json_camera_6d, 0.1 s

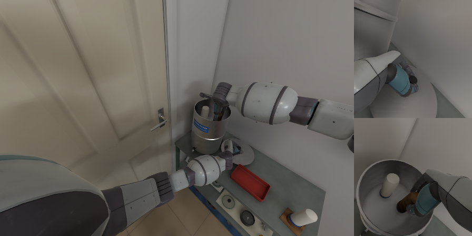R 258 -16 821, 1 75 67, 56 -56 61, 41, tips 22 27 153, 30 88 154, 5 89 154. L 457 224 968, 82 27 51, 23 65 -72, 11, tips 21 -36 153, 23 -80 154, 9 -56 78. Base. Camera 856, 0 -74 -67
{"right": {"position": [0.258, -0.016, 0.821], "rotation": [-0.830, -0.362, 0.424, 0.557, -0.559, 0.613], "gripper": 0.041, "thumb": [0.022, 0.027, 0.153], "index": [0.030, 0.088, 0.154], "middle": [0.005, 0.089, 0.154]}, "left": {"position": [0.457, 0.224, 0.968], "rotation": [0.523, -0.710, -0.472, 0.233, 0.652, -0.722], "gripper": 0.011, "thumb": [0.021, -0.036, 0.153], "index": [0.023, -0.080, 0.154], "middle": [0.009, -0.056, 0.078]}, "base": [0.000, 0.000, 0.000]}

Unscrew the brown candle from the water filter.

{"right": {"position": [0.258, -0.014, 0.820], "rotation": [-0.991, -0.088, 0.106, 0.137, -0.664, 0.735], "gripper": 0.026, "thumb": [0.024, 0.056, 0.145], "index": [0.029, 0.067, 0.149], "middle": [0.006, 0.079, 0.152]}, "left": {"position": [0.457, 0.225, 0.969], "rotation": [0.525, -0.708, -0.472, 0.234, 0.653, -0.720], "gripper": 0.000, "thumb": [0.023, -0.065, 0.143], "index": [0.028, -0.052, 0.144], "middle": [0.009, -0.056, 0.078]}, "base": [0.000, 0.000, 0.000]}
